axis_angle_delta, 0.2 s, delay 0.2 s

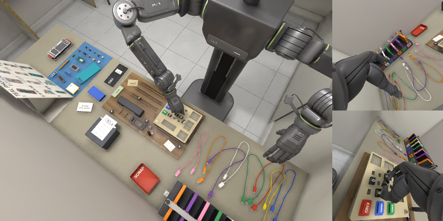R 421 -54 897, -1 -2 -100, 36 93 -2, 9, tips 14 24 91, 15 53 92, 5 37 54, -8 35 49, -18 34 45. L 423 332 1130, 0 0 -100, -100 0 0, 81, tips 13 10 103, 18 -89 104, 3 -90 105, -11 -90 102, -24 -88 86. Base. Camera 711 111 1738, -28 -23 -93, -58 81 -3

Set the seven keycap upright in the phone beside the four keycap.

right position: -0.3 3.8 -1.2; rotation: 0.05 0.00 1.00 21.6; gripper: 0.0; thumb: 0.0 0.3 -0.2; index: 0.0 -0.4 -0.2; middle: 0.0 -0.1 0.1; ring: 0.0 0.0 0.0; little: 0.0 0.0 0.0
left position: 0.0 0.1 0.0; rotation: -0.95 0.12 -0.30 0.1
base: 0.0 0.0 0.0
